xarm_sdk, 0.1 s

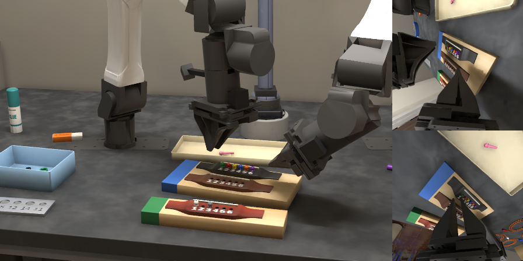R 241 -110 69, 1 8 -100, -59 80 6, 13. L 295 -6 59, -25 -75 -62, 21 58 -79, 0. Camera 1317 -111 477, -94 -2 -34, -2 100 -1
right.set_servo_cartesian([241.4, -110.3, 69.2, 176.7, 3.2, -143.7])
right.set_gripper_position(150)
left.set_servo_cartesian([295.3, -6.0, 58.6, -128.0, 0.5, 160.8])
left.set_gripper_position(0)

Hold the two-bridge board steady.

right.set_servo_cartesian([239.3, -105.0, 65.8, 176.8, 3.2, -142.2])
left.set_servo_cartesian([296.7, -6.8, 54.3, -126.2, 0.7, 160.2])
